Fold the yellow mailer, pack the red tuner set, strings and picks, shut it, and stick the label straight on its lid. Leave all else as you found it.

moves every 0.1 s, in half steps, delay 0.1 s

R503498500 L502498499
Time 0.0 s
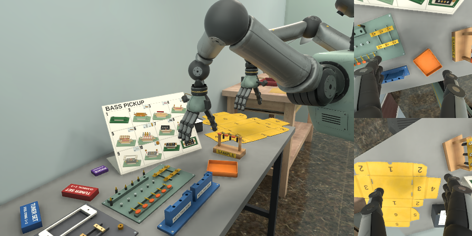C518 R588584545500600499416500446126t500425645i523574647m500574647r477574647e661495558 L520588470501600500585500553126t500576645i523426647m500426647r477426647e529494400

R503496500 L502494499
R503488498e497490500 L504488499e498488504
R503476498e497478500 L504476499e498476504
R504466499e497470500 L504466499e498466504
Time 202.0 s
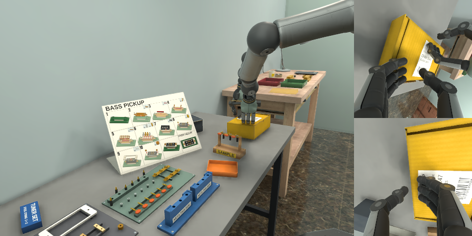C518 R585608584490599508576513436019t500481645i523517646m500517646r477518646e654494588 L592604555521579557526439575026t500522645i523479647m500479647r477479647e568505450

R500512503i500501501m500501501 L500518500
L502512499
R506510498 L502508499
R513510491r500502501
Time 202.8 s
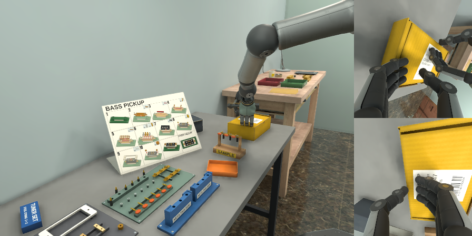C518 R589608580489599509576514436015t500481645i523514645m500514645r477514645e656493590 L591607555521580557527440575024t500522645i523481646m500481646r477479647e568506451

R537510473i500508502m500508502r500509503 Li500495501m500496501
R537510473i500508502m500508502r500510503e503496505
R539512472i500508502m500508502r500510503e507498507 Li500494502m500496501
R539512472r500510503 Lm500496501
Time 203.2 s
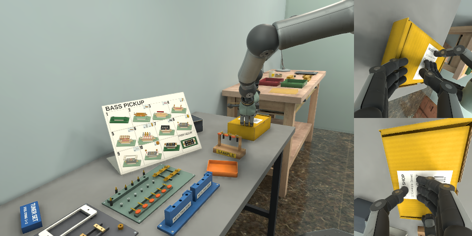C518 R596608575489599509576514436018t500481645i523516646m500516646r477515646e658491593 L592607555521580557527440575025t500522645i523481646m500480646r477479647e568506452

R539512472i500508502m500508502r500510503
R536512474m500508503r500511503 Lm500496501
R533512477r500511503 Li500494501
R529512479i500507503r500511503
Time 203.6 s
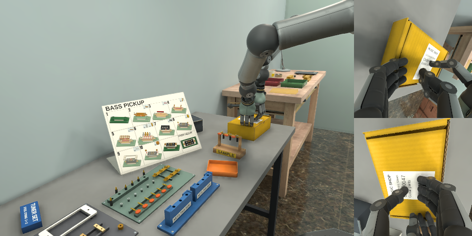C518 R602609570489599509576514436019t500481645i523518646m500518646r477516646e660491595 L592606555521580557527440575025t500522645i523480647m500479647r477479647e568506452

R526512484r500511503
R519512489 Li500494501
hold
R511514495 Li500493502
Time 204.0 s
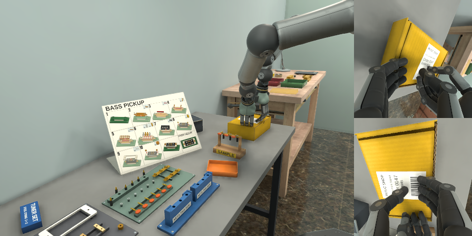C518 R605608567489599509575514436019t500481645i523518647m500518646r477518646e661491596 L592606555521580557527440575025t500522645i523480646m500479647r477479647e568506452

hold
Lm500496501
Rt500499500i500508502m500508502r500511502
R510502497t500495500i500512502m500513502r500515502 L502502499t500504500i500489501m500493500r500496500
R510488497t500492501i500517502m500517502r500520502 L502492499t500507500i500485501m500488500r500493500
R507472500t500489500i500520500m500520500r500521500 L502480499t500511499i500480500m500484499r500490500
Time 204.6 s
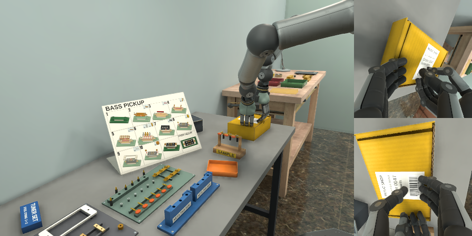C518 R606608567489599508576514436027t500479645i523523648m500524648r477525647e661491596 L592606555521580557528440575030t500524645i523477647m500476647r477477647e568506452

R508458504t500488500i500512499m500512499r500510499 L500468497t500512499i500477499m500487499r500489500
R528452522495500503500t500487500m500506499r500503499 L497462490t500512500i500478498r500489500
R555452549491498509500t500489500i500502499m500502499r500500499e577462563 L491460477i500495499m500497500r500492500
R580452578488496511500m500500499r500499499e619458580 L479458461i500505500
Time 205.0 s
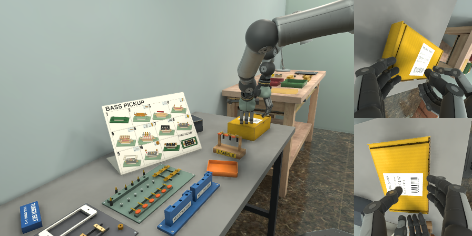C518 R609599570488599506576513436054t500466645i523538647m500538647r477539647e666486600 L590600553521580557527439575056t500536645i523453646m500462646r477465647e567502449

R597454595484496512500e659468585 L468454444i500509501
R604458600480498514500e683482573 L462456434
R599462597483498514500e681488550 L461456432
R581472575487498512500e649508526 L468468442
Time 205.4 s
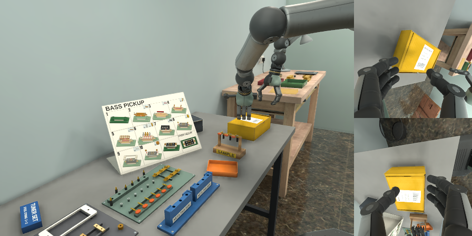C518 R629590591478597494576514436059t500461645i523538647m500538646r477538646e699478618 L583590541521580557527439575060t500539645i523461647m500462646r477462647e566495436

R557480553490498507500e609524511 L474480457i500501500
R530490532495498503500e558524503 L484490474
R511498512 L493498490
hold
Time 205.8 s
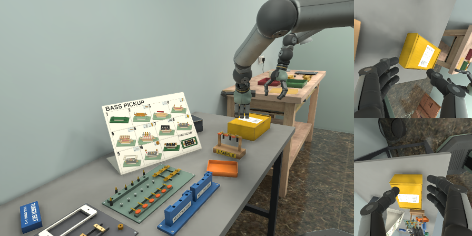C518 R640586602473596488576514437059t500461645i523538647m500538646r477538646e724481622 L579586534521580557527439575060t500539645i523462647m500462646r477462647e567492426

hold
hold
hold
L503498498
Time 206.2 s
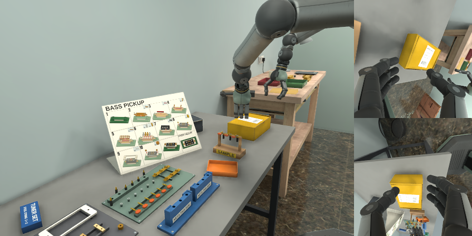C518 R639586602473596489576514437059t500461645i523538647m500538646r477538646e725481622 L578586534521580557527439575060t500539645i523462647m500462646r477462647e567492426

L504498495
R500500500 L502498496
hold
L502498499
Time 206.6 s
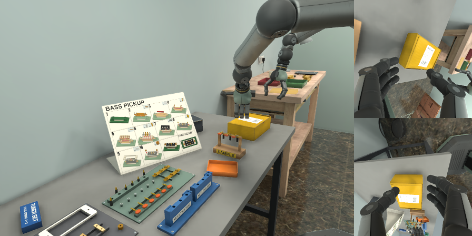C518 R639586602473596489576514437059t500461645i523538647m500538646r477538646e724481622 L578586533521580557527439575060t500539645i523462647m500462646r477462647e567491425

hold
hold
hold
hold
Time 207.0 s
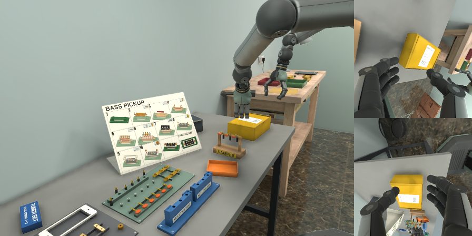C518 R639586602473596489576514437059t500461645i523538647m500538646r477538646e724481622 L579586533521580557527439575060t500539645i523462647m500462646r477462647e567491425

hold
hold
hold
hold
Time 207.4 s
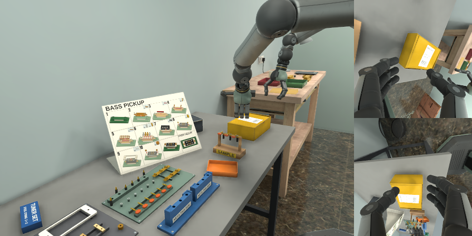C518 R639586602473596489576514437059t500461645i523538647m500538646r477538646e724481622 L579586533521580557527439575060t500539645i523462647m500462646r477462647e567491425

done
